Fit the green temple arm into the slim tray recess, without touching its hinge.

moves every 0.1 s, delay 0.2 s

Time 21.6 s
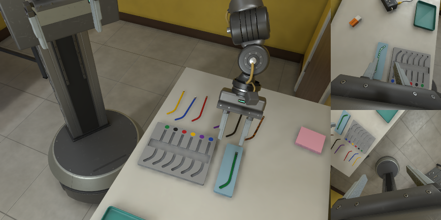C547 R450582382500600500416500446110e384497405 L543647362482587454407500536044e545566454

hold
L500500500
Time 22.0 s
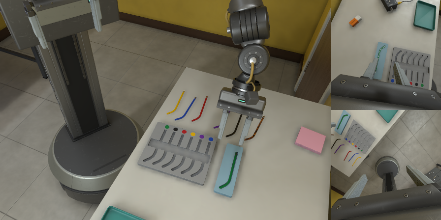C547 R450582382500600500416500446110e384497405 L543646362482587454407499536044e545566454

hold
hold
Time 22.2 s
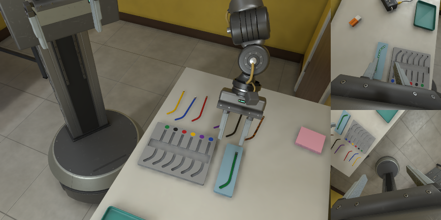C547 R450582382500600500416500446110e384497405 L543646362482587454407499536044e545566454

hold
hold
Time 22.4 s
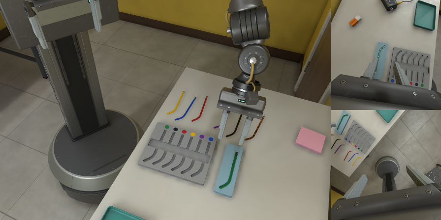C547 R450581382500600500416500446110e384497405 L543646362482587454407499536044e545566454

hold
hold
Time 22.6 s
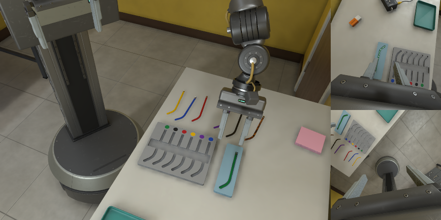C547 R450582382500600500416500446110e384497405 L543646362482587454407499536044e545566454

hold
hold
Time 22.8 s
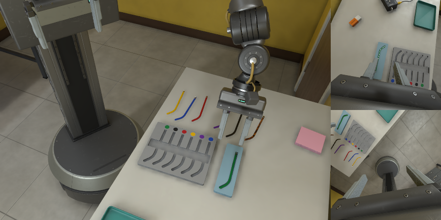C547 R450582382500600500416500446110e384497405 L543646362482587454407499536044e545566454

done
